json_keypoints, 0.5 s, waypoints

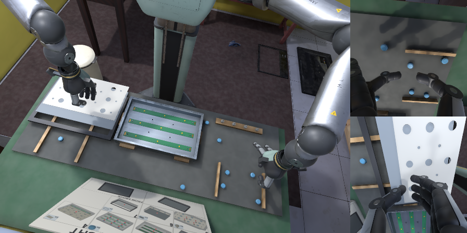R 450 -241 947, 1 0 -100, -100 0 -1, 10, tips 0 -15 145, 23 13 146, 0 13 146, -23 13 146. L 550 463 901, -1 1 -100, 100 1 -1, 28, tips 0 24 129, 23 -103 129, 0 -22 131, -23 -102 129. Base. Camera 792 114 1608, -48 -1 -88, -21 97 11
{"right": {"points": [449.1, -241.7, 1066.9, 464.8, -241.4, 947.0, 434.9, -241.3, 946.8], "thumb": [0.0, -14.5, 144.8], "index": [23.0, 13.1, 146.4], "middle": [0.0, 13.0, 146.3], "ring": [-23.0, 13.1, 146.4]}, "left": {"points": [550.6, 462.3, 1021.4, 573.8, 463.6, 901.3, 525.5, 463.3, 901.6], "thumb": [0.0, 24.1, 128.9], "index": [23.0, -102.8, 129.1], "middle": [0.0, -21.8, 130.9], "ring": [-23.0, -102.3, 129.1]}, "base": [0.0, 0.0, 0.000]}

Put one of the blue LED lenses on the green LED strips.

{"right": {"points": [449.0, -241.9, 1066.9, 465.0, -241.6, 947.0, 434.6, -241.5, 946.8], "thumb": [0.0, -15.5, 145.4], "index": [23.0, 13.6, 146.5], "middle": [0.0, 13.7, 146.5], "ring": [-23.0, 13.7, 146.5]}, "left": {"points": [553.7, 457.5, 966.3, 576.8, 458.7, 846.1, 528.6, 458.4, 846.5], "thumb": [0.0, 23.9, 128.8], "index": [23.0, -102.0, 129.6], "middle": [0.0, -22.6, 130.8], "ring": [-23.0, -102.3, 129.0]}, "base": [0.1, 0.0, 0.000]}
